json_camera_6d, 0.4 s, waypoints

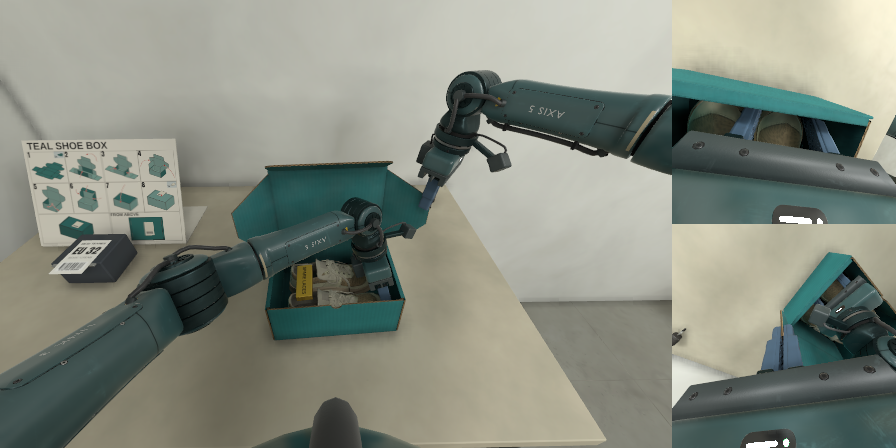R 183 -45 555, -13 74 66, -58 48 -66, 2. L 107 153 611, 29 80 52, 8 52 -85, 54. Base. Head 0 39. Camera 562, 0 -78 -63
{"right": {"position": [0.183, -0.045, 0.555], "rotation": [0.807, 0.465, -0.364, -0.576, 0.485, -0.658], "gripper": 0.002}, "left": {"position": [0.107, 0.153, 0.611], "rotation": [0.953, -0.288, -0.091, 0.077, 0.523, -0.849], "gripper": 0.054}, "base": [0.000, 0.000, 0.000], "head": [-0.001, 0.680]}

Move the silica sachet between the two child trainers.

{"right": {"position": [0.182, -0.045, 0.554], "rotation": [0.806, 0.472, -0.357, -0.574, 0.478, -0.665], "gripper": 0.000}, "left": {"position": [0.092, 0.116, 0.581], "rotation": [0.969, -0.214, -0.124, 0.023, 0.579, -0.815], "gripper": 0.050}, "base": [0.000, 0.000, 0.000], "head": [-0.001, 0.679]}
